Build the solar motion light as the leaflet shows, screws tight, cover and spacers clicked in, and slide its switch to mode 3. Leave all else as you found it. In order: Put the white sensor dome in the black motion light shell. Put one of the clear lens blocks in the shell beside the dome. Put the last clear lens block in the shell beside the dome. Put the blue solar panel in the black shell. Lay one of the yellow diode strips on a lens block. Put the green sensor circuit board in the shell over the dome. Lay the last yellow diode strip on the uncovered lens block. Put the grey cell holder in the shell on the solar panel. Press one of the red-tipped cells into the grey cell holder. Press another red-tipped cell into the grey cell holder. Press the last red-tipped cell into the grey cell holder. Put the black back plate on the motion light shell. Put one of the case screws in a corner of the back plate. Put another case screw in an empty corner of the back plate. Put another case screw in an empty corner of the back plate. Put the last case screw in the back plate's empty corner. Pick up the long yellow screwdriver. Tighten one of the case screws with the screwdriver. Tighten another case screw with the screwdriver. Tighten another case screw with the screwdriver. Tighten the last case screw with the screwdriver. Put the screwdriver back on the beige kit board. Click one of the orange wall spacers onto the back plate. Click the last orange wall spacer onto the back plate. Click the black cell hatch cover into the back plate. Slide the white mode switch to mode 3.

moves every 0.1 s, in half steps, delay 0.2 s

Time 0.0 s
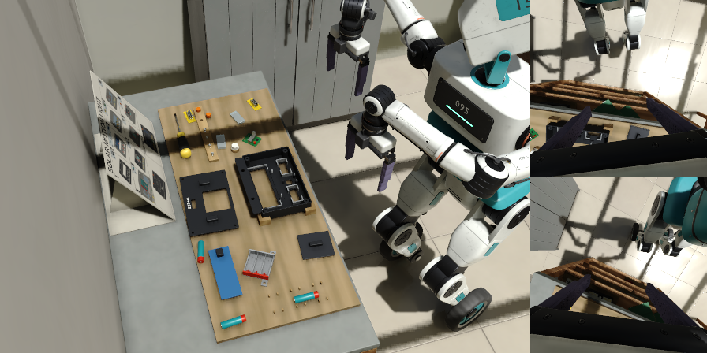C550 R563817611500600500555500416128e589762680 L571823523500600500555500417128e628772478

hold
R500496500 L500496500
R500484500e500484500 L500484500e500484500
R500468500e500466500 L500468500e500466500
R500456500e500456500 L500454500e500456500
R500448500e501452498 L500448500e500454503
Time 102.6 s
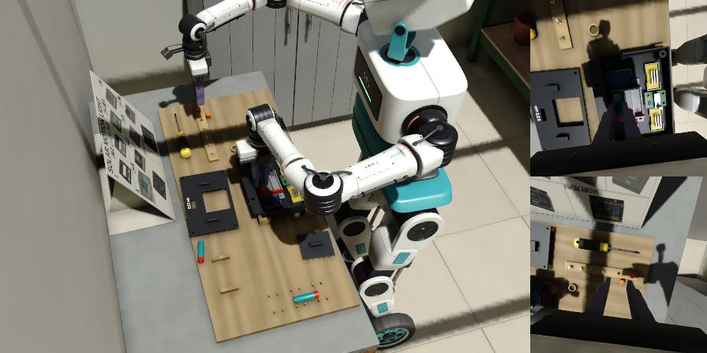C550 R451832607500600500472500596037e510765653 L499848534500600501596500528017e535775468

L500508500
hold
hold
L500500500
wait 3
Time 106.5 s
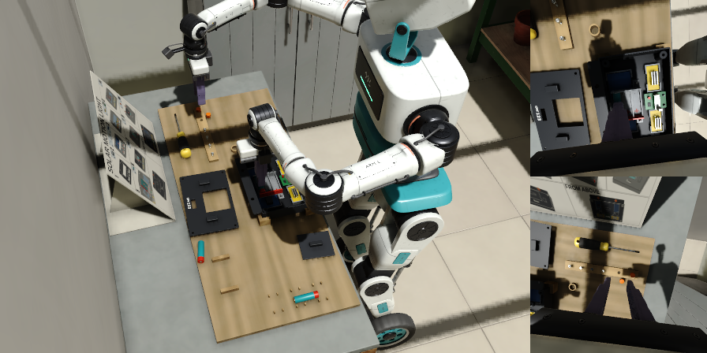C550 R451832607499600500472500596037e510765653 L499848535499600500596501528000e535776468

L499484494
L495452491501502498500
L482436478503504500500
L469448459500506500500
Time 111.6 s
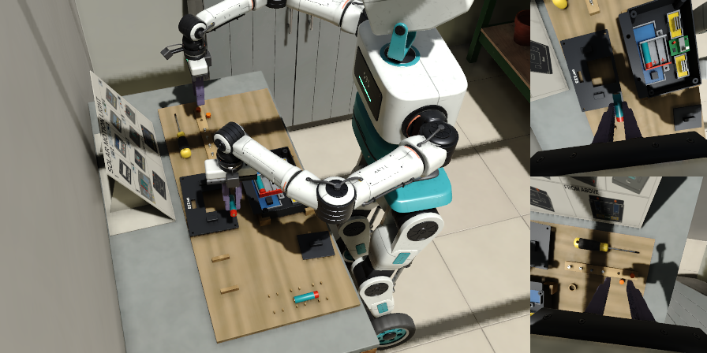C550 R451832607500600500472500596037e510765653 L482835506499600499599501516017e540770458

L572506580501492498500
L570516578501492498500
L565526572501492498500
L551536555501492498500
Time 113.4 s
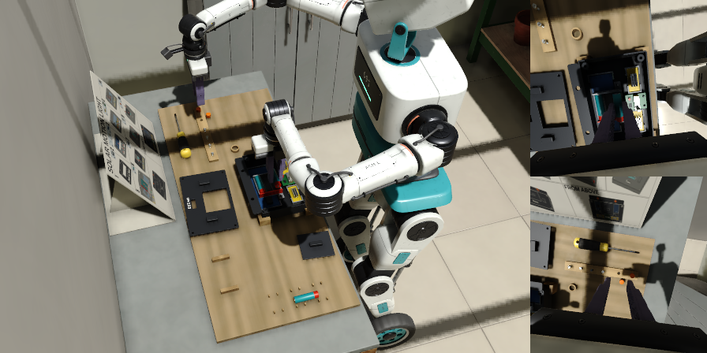C550 R451832607500600500472500596037e510764653 L510847537500600500596500528017e535775467

L500510500
L500508500
hold
hold
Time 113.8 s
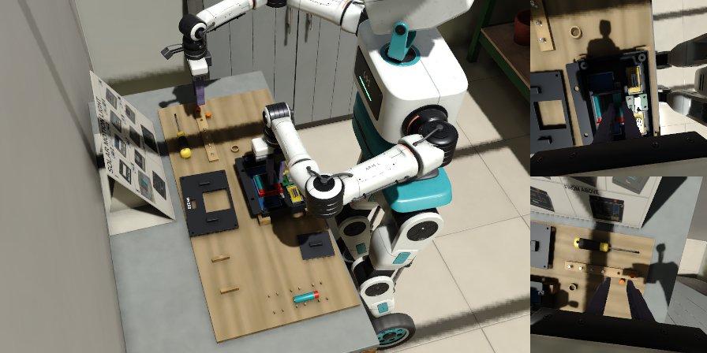C550 R451832607500600500472500596037e510764653 L510849537500600501596500529017e535776466

hold
L500500500
hold
R500500500
hold
L500500500500500500510
L500500500500500500506
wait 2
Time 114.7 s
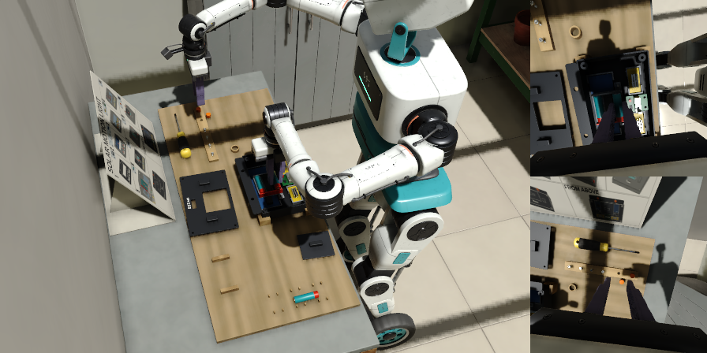C550 R451832607500600500472500596037e510764653 L510849537500600501596500529017e536776466

L500498500
L500490500
L500484500
L500480500
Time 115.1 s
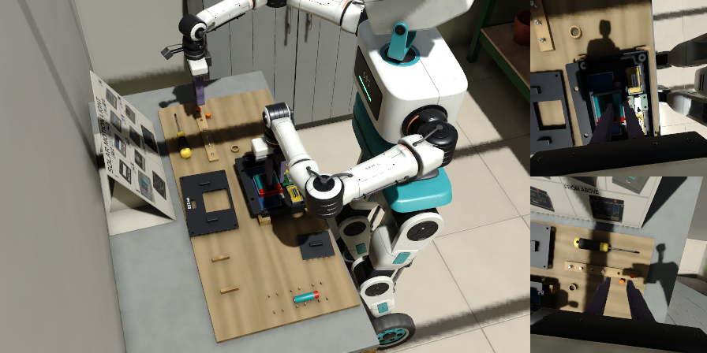C550 R451832607500600500472500596037e510764653 L510849537500600501596500529023e535776466

L501482498
L501490498
L500498500
hold
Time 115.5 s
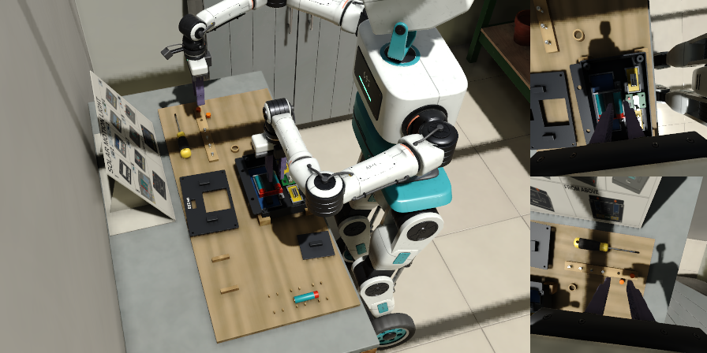C550 R451832607500600500472500596037e510764653 L510845537500600501596500529023e536774466

L500500500500500500477
L500500500
hold
hold
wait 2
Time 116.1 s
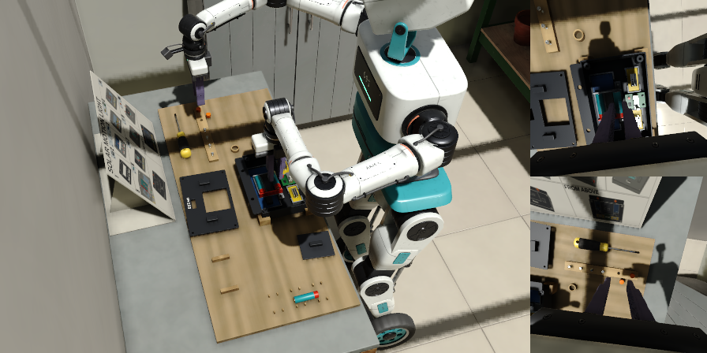C550 R451832607500600500472500596037e510764653 L510845537500600501596500529006e536774466

L500502500
L500506500
L500512500
L500520500
L500528500
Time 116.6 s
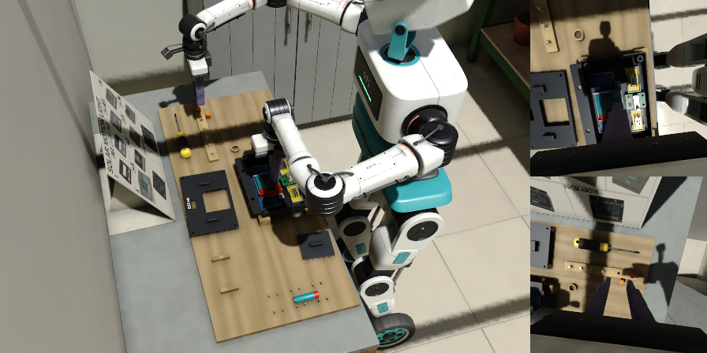C550 R451832607500600500472500596037e510764653 L510845537500600501596500529000e536774466

L500534500
L500534500
L501538498
L501540498
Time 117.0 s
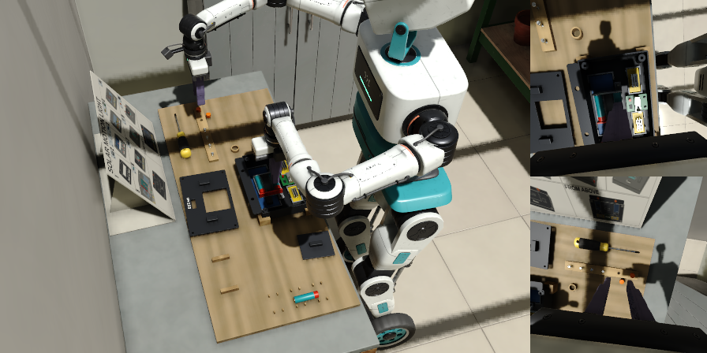C550 R451832607500600500472500596037e510764653 L509848537499600501596500529000e536776466

hold
hold
L501530498
L501514498
L501484498
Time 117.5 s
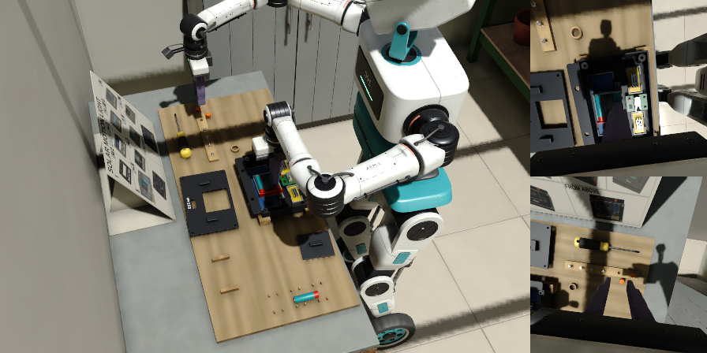C550 R451832607499600500472500596037e510764653 L509848537499600501596501529000e535776467

L501454496
L501448486
L507468469
L511486442
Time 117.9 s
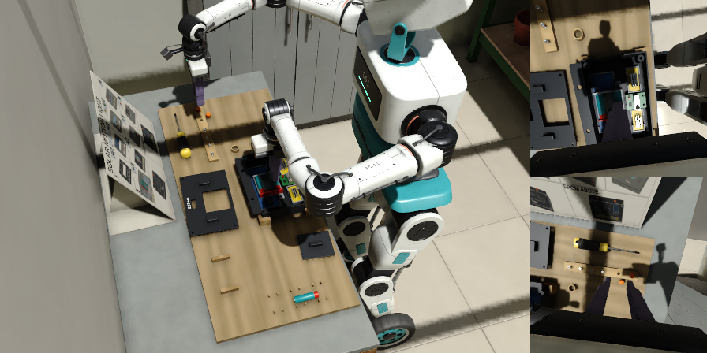C550 R451832607500600500472500596037e510764653 L509843537500600501596500529000e536774466

L516496415500500500540
L519500399500500500540
L521502393498502499540
L521502393498502499540
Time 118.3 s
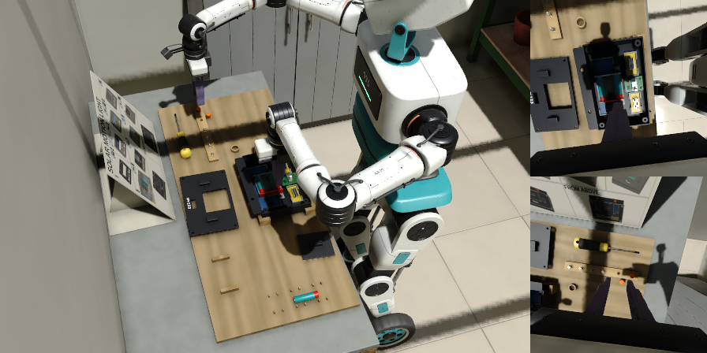C550 R451832607500600500472500596037e510764653 L512839525499600501596500529000e543772455

L521500393498500499540
L522500391498500499538e584490439
L522502391
L521500393
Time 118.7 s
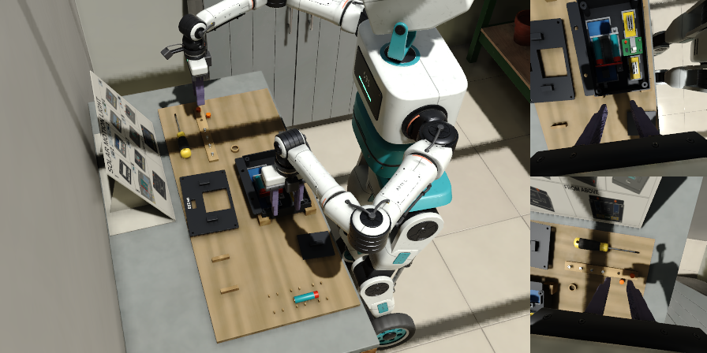C550 R451832607500600500472500596037e510764653 L517839501499600501596500528063e560772438

L521500393
L521500393
L521504393
L520514394
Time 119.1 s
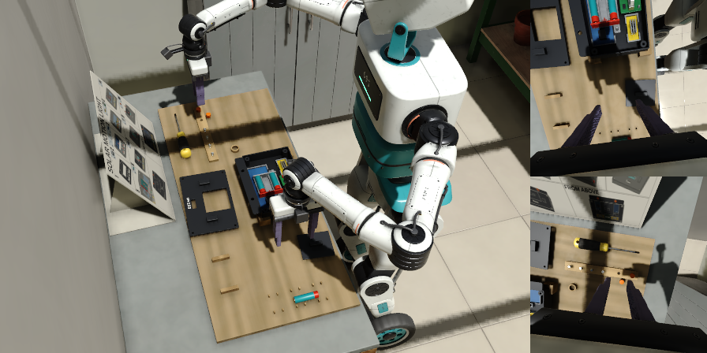C550 R451832607500600500472500596037e510764653 L522839476500600501596500528080e580771428

L520526400497500500500
L515538419
L511544442
L505534468
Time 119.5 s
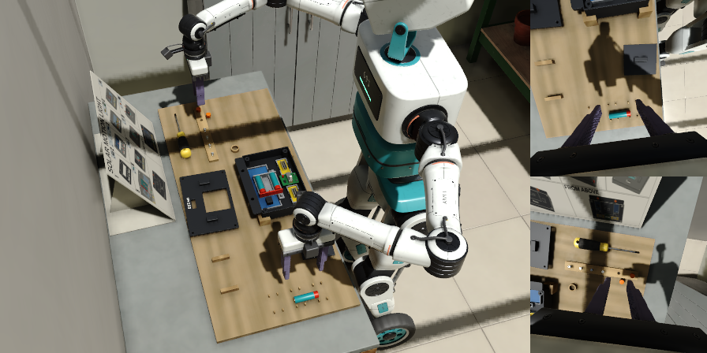C550 R451832607500600500472500596037e510764653 L527842453500600501596500528080e597772424

L502520488
L500508500
hold
L500502500
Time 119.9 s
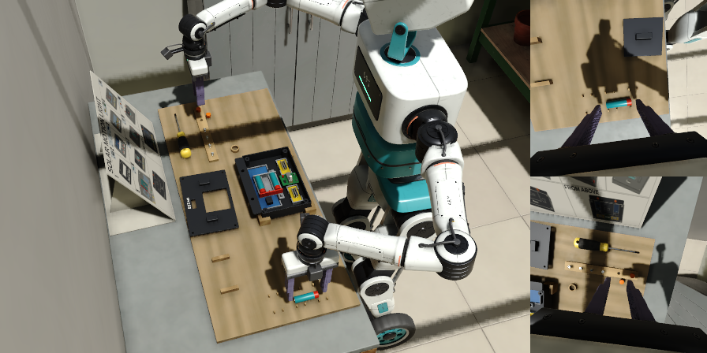C550 R451832607500600500472500596037e510764653 L528849445500600500596500528080e600773424

hold
L500500500
hold
hold
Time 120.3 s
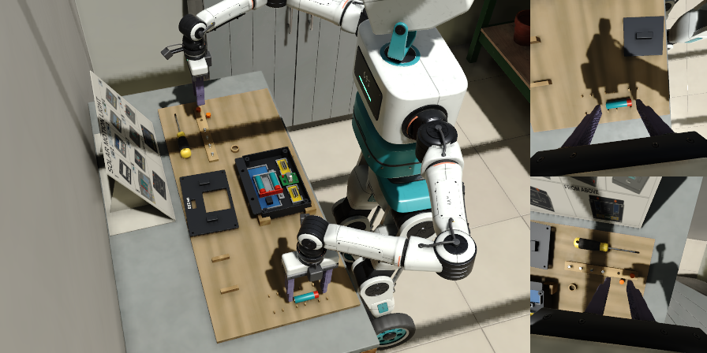C550 R451832607500600500472500596037e510764653 L528850445500600500596500528080e600773424

hold
L500502500
L502508501
L503514500
L501518498
L500518500
L499512502
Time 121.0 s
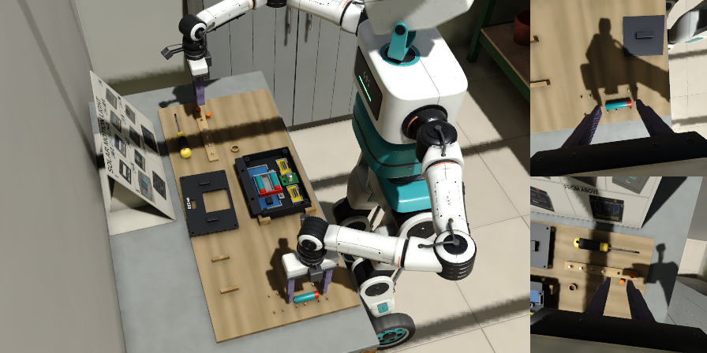C550 R451832607500600500472500596037e510764653 L529851445500600500596500528080e600773424

L500506500
hold
hold
L500500500500500500460
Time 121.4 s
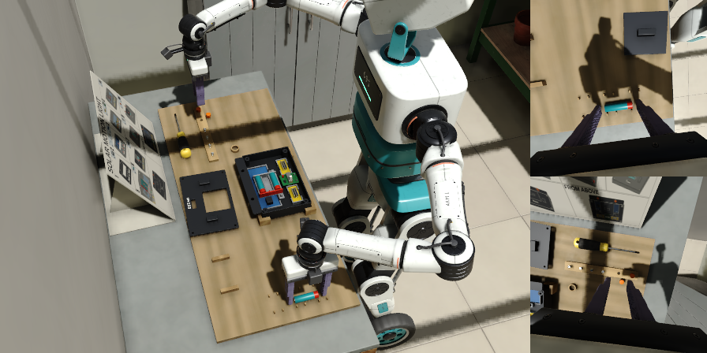C550 R451832607500600500472500596037e510764653 L529854445500600500596500528080e600774424

L500500500500500500460
L500500500500500500460
hold
L500500500500500500460
L500500500500500500490
L500500500500500500490
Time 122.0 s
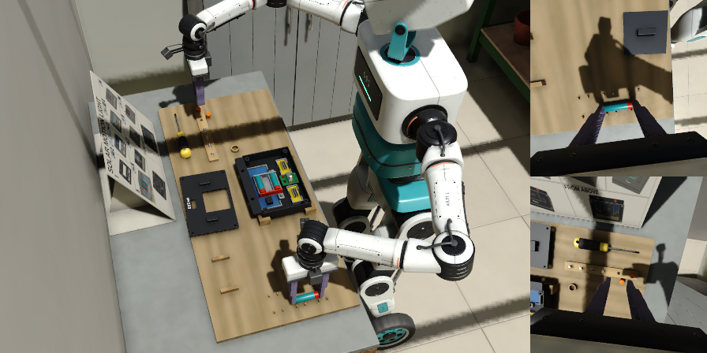C550 R451832607500600500472500596037e510764653 L529854445500600500596500528064e600774424

L500500500500500500490
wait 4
L502488501
L499472504500502500500
L494448523500512500500
L487428544500522500500
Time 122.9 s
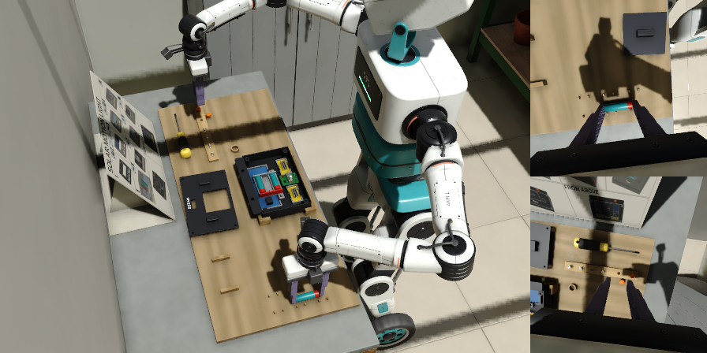C550 R451832607500600500472500596037e510764653 L529852445500600500596500528064e600774424

L481434570498534499500e456484503
L478454590500544497500e437486508
L474478601501550498500e425492513
L472494604502552501500e419498519
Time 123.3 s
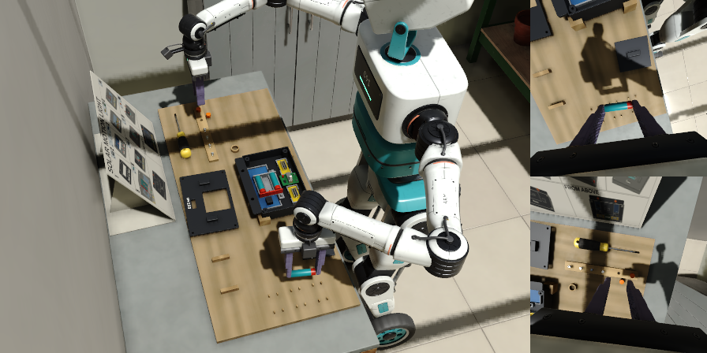C550 R451832607500600500472500596037e510764653 L525839457500600499600500507064e595771425

L473500605502552501500e416500527
L473500605502550501500e415500534
L473500605500550500500e413500543
L473500605500552500500e412498550
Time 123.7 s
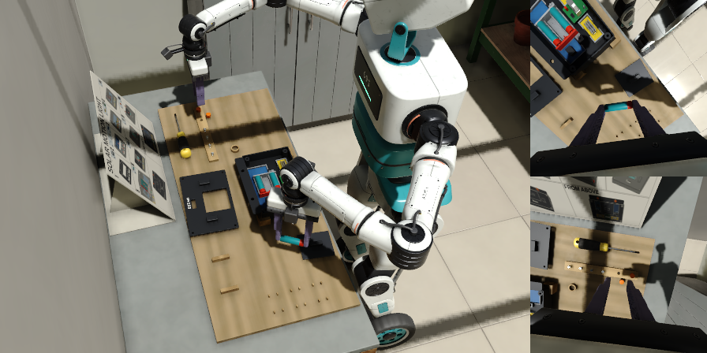C550 R451832607500600500472500596037e510764653 L520837477500600499596500472064e577770429

L472500604503552500500
L472500604503550500500
L473500605502550501500
L473502605502550501500
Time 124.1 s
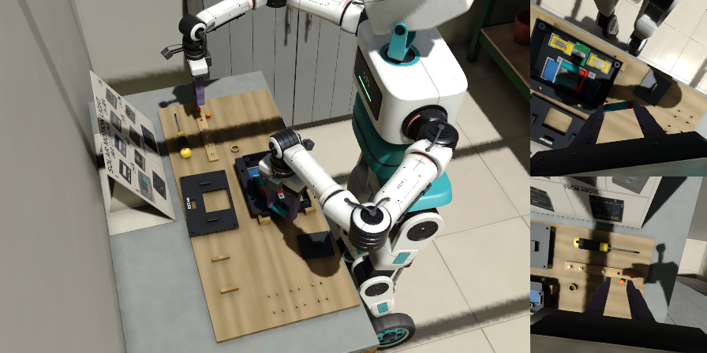C550 R451832607500600500472500596037e510764653 L513837503501600500574499433064e557770440

L473508602502550501500
L475516593502546501500
L480524574502536501500
L486528551502526501500
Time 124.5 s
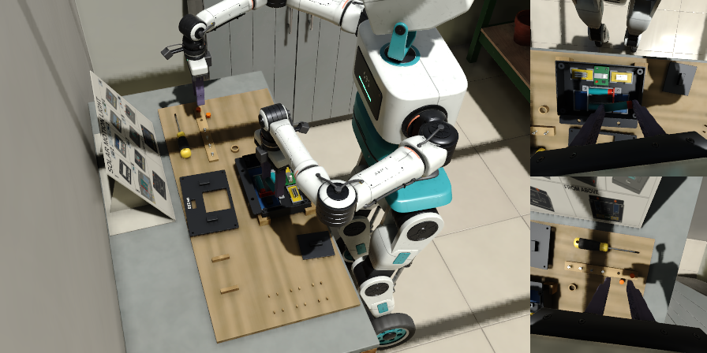C550 R451832607500600500472500596037e510764653 L507839526501600500544500410064e541771457

L492520525500514500500
L498510509
L499504502
L500502500
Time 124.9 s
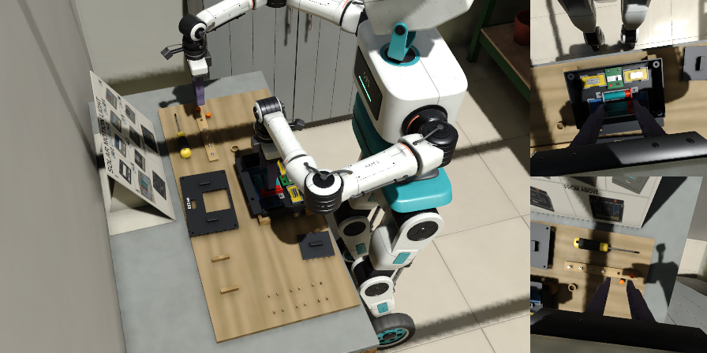C550 R451832607500600500472500596037e510764653 L504843536501600500528499404064e535774467

hold
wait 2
L498500499502500501500
L498502499
L501508498
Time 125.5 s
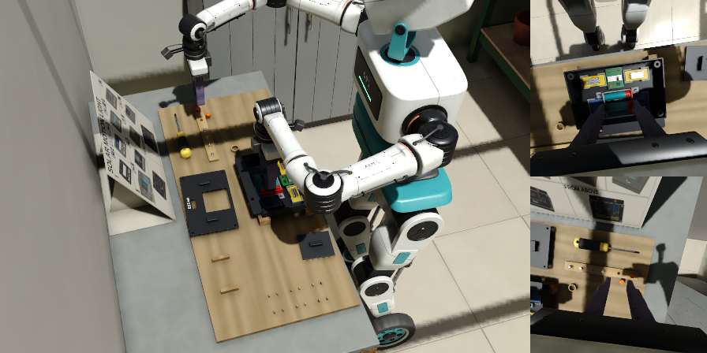C550 R451832607500600500472500596037e510764653 L504844536500600500528500404064e535774468

L501512498
L500514500
L500514500
L500510500
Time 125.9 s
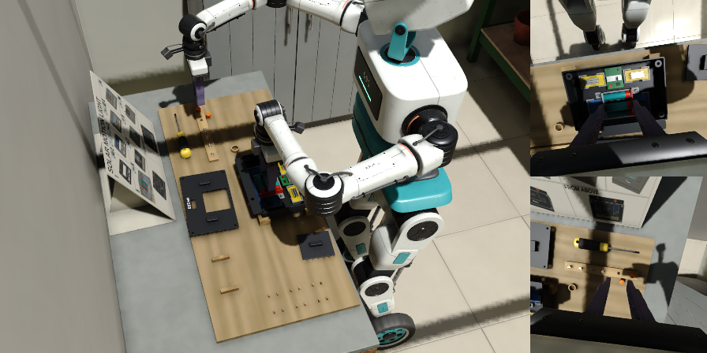C550 R451832607500600500472500596037e510764653 L504846536500600500528501404064e535775467

L500508500
hold
hold
hold
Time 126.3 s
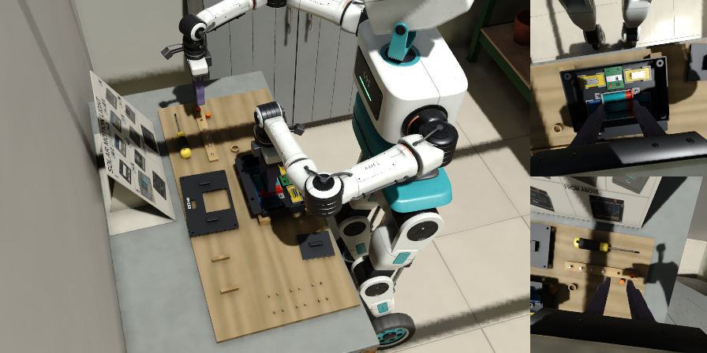C550 R451832607500600500472500596037e510764653 L504847536500600501528501404064e535776467

L500500500
hold
hold
hold
L500500500500500500510
L500500500500500500505
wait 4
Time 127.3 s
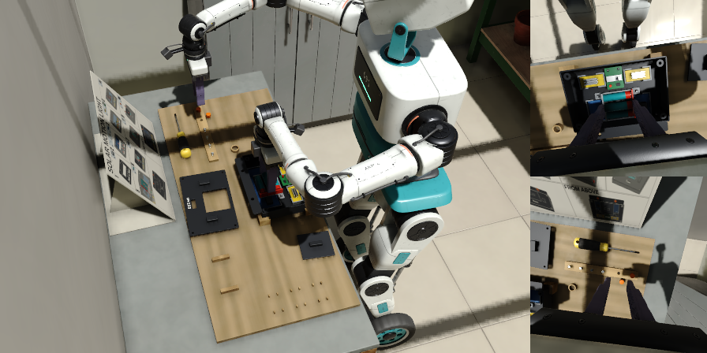C550 R451832607500600500472500596037e510764653 L504847536500600501528501404073e535776467

L500498500
L500494500
L500490500
L500488500
L500488500
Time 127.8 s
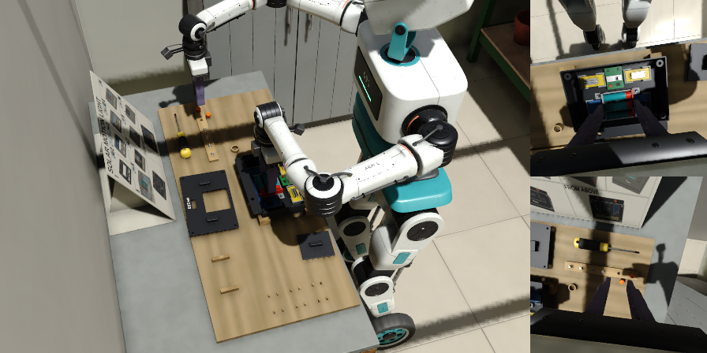C550 R451832607500600500472500596037e510764653 L504847536500600501528501404069e535776467

hold
hold
L500500500500502500461
hold
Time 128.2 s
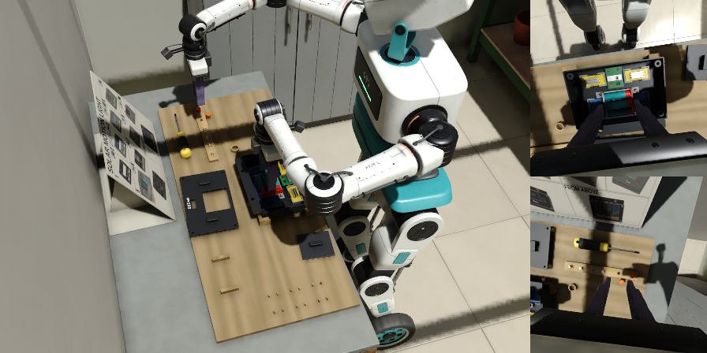C550 R451832607500600500472500596037e510764653 L504845536500600501528501404069e535775467

hold
hold
hold
hold
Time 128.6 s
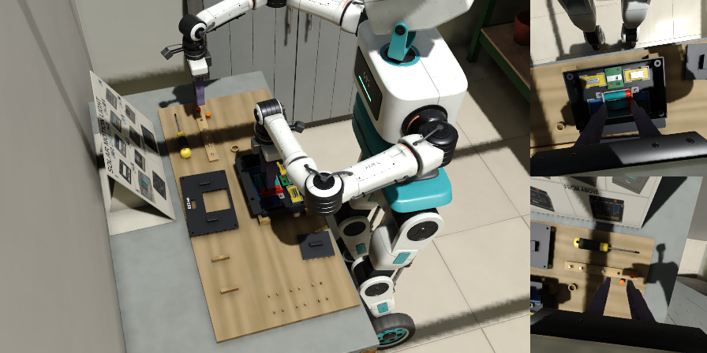C550 R451832607500600500472500596037e510764653 L504845536500600501527501404043e535775467

hold
L500504500
L500508500
L500516500
L500524500
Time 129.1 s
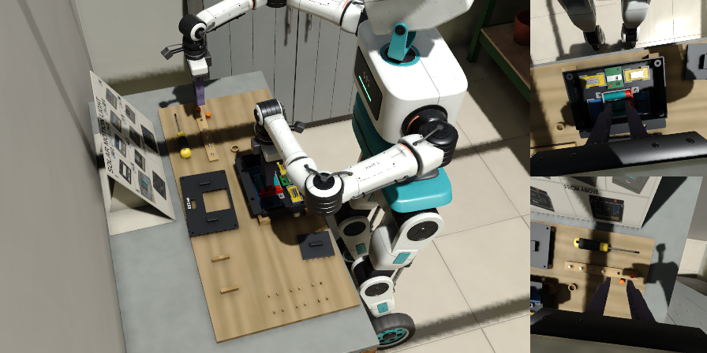C550 R451832607500600500472500596037e510764653 L504845536500600501527501404030e535775467

L501530498
L501534498
L501536498
L501540498
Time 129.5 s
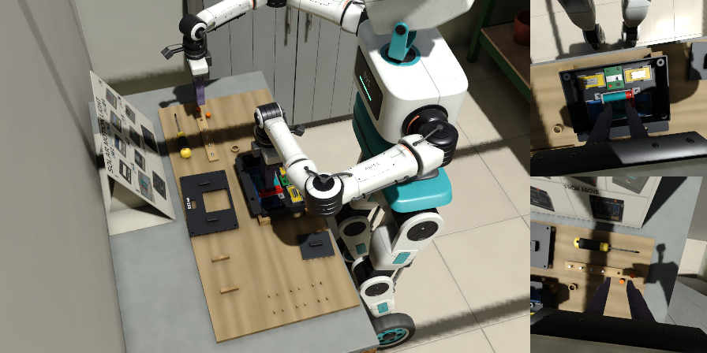C550 R451832607500600500472500596037e510764653 L504848536499600501527501404030e535777467

hold
L501540498501500498500
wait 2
L501528498
L500514497
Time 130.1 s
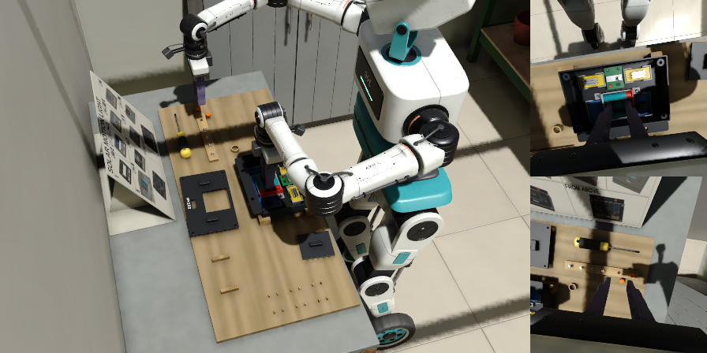C550 R451832607499600500472500596037e510764653 L504848536499600500527500404030e535777468

L498480496
L492446491
L472434480
L451452465500502500500
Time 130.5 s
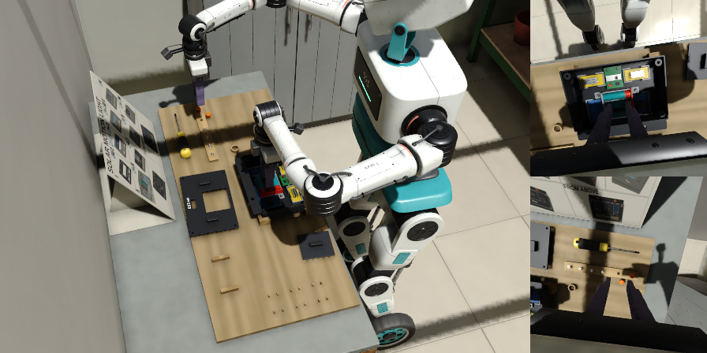C550 R451832607500600500472500596037e510765653 L503845535500600500527500404030e535776467

L433478450
L420494440500504500503
L417500434
L414504434499504502500
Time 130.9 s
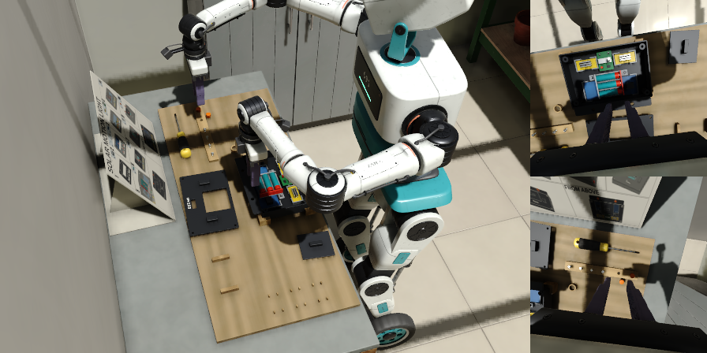C550 R451832607500600500472500596037e510764653 L492836526500600500526500403030e536771466

L414518437499504502500
L420532440499504502500
L437546454
L457552467
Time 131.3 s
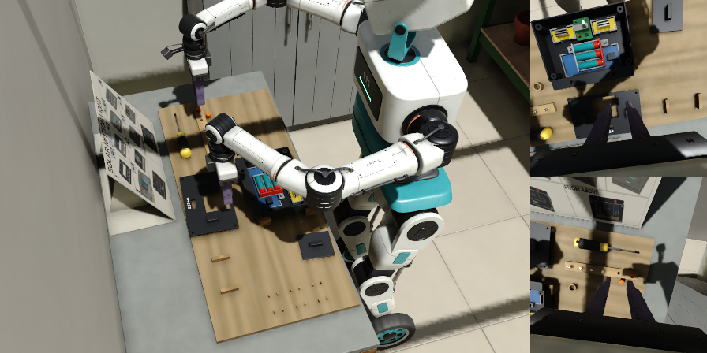C550 R451832607500600500472500596037e510764653 L473838512501600500523500403033e535771468

L477540484
L491522495500502503500
L497510500
hold
